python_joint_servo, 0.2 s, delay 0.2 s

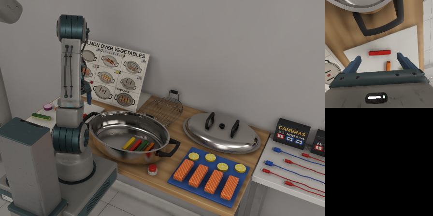R joints -20 22 14 122 -9 38 -32, 406 216 88, -1 -1 -100, -95 30 1, 107. Torso joints 560. Base. Camera -764 -697 1067, 77 32 -56, 41 -91 4
arm.servo_j([-0.346, 0.383, 0.247, 2.134, -0.151, 0.657, -0.566])
arm.gripper.move(0.107)
torso.move(0.560)
base.move(0.000, 0.000, 0.000)

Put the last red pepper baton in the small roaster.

arm.servo_j([-0.412, 0.449, 0.199, 2.124, -0.152, 0.587, -0.527])
